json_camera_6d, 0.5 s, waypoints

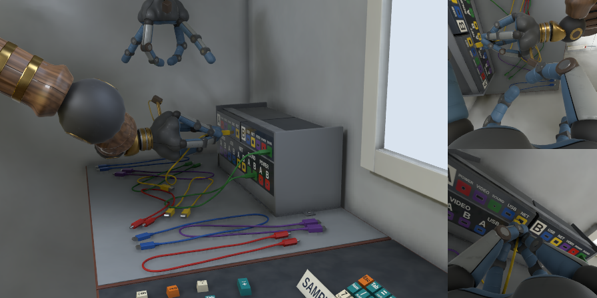R -21 -50 1283, 94 -13 31, 34 41 -85, 0, tips 0 2 176, -7 14 175, -19 -1 172, -6 -15 175. L -154 -223 1254, 2 97 23, -54 21 -81, 23, tips 0 21 163, 146 0 157, 0 -21 162, -146 0 158. Base. Camera 1209, -3 -97 -23
{"right": {"position": [-0.021, -0.050, 1.283], "rotation": [0.019, -0.904, -0.426, 0.336, 0.407, -0.849], "gripper": 0.000, "thumb": [0.000, 0.002, 0.176], "index": [-0.007, 0.014, 0.175], "middle": [-0.019, -0.001, 0.172], "ring": [-0.006, -0.015, 0.175]}, "left": {"position": [-0.154, -0.223, 1.254], "rotation": [0.839, 0.105, -0.534, -0.543, 0.205, -0.814], "gripper": 0.023, "thumb": [0.000, 0.021, 0.163], "index": [0.146, 0.000, 0.157], "middle": [0.000, -0.021, 0.162], "ring": [-0.146, 0.000, 0.158]}, "base": [0.000, 0.000, 0.000]}

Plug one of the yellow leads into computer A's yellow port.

{"right": {"position": [-0.015, -0.054, 1.280], "rotation": [0.019, -0.904, -0.426, 0.336, 0.407, -0.849], "gripper": 0.000, "thumb": [0.000, 0.011, 0.170], "index": [-0.022, 0.000, 0.166], "middle": [0.000, -0.012, 0.166], "ring": [0.011, 0.000, 0.166]}, "left": {"position": [-0.154, -0.223, 1.255], "rotation": [0.839, 0.106, -0.534, -0.544, 0.205, -0.814], "gripper": 0.023, "thumb": [0.000, 0.021, 0.163], "index": [0.146, 0.000, 0.157], "middle": [0.000, -0.021, 0.163], "ring": [-0.146, 0.000, 0.158]}, "base": [0.000, 0.000, 0.000]}
